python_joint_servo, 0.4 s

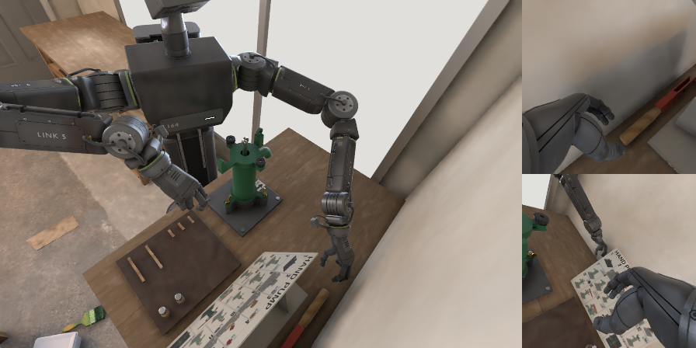R joints 126 50 -113 130 88 -49 39, 423 -81 330, 0 0 -100, 71 71 0, 38, tips 12 14 105, 20 65 105, 5 65 105, -8 34 55, -18 33 50. L joints 81 49 -108 81 48 -24 82, 652 242 109, 16 -36 -92, -98 -18 -10, 38, tips 13 -14 104, 20 -65 106, 5 -64 105, -8 -34 55, -18 -33 50. Torso joints 747. Base. Camera 776 -93 839, -56 31 -77, 40 91 7
right.servo_j([2.204, 0.872, -1.977, 2.272, 1.540, -0.853, 0.681])
right.gripper.move(0.038)
right.move_thumb(0.012, 0.014, 0.105)
right.move_index(0.020, 0.065, 0.105)
right.move_middle(0.005, 0.065, 0.105)
right.move_ring(-0.008, 0.034, 0.055)
right.move_little(-0.018, 0.033, 0.050)
left.servo_j([1.412, 0.849, -1.881, 1.417, 0.833, -0.414, 1.433])
left.gripper.move(0.038)
left.move_thumb(0.013, -0.014, 0.104)
left.move_index(0.020, -0.065, 0.106)
left.move_middle(0.005, -0.064, 0.105)
left.move_ring(-0.008, -0.034, 0.055)
left.move_little(-0.018, -0.033, 0.050)
torso.move(0.747)
base.move(0.000, 0.000, 0.000)

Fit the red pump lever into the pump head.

right.servo_j([2.204, 0.872, -1.977, 2.273, 1.540, -0.853, 0.682])
right.move_thumb(0.012, 0.013, 0.105)
right.move_index(0.021, 0.065, 0.105)
right.move_little(-0.018, 0.033, 0.049)
left.servo_j([1.162, 0.658, -1.674, 1.106, 0.605, -0.377, 1.715])
left.move_thumb(0.013, -0.013, 0.104)
left.move_index(0.021, -0.065, 0.106)
